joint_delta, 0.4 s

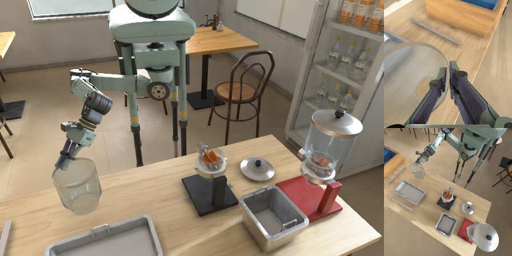R joints 103 96 -77 124 57 -85 -107, 629 -396 920, 44 -58 -68, -79 -61 2, 5. Torso joints 568. Camera 1397 -135 1554, -80 20 -57, 24 97 1

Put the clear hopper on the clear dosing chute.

R498522529489534492491495 T501
